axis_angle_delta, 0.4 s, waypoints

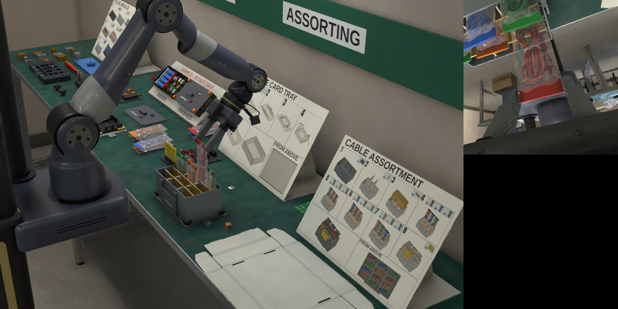R 411 -30 227, -68 4 -74, -6 -100 0, 55. Base. Camera -359 -1503 1000, 45 78 -44, 86 -51 0

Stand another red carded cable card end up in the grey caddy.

position: -0.1 -0.2 -3.5; gripper: 5.3
base: 0.0 -0.1 0.0
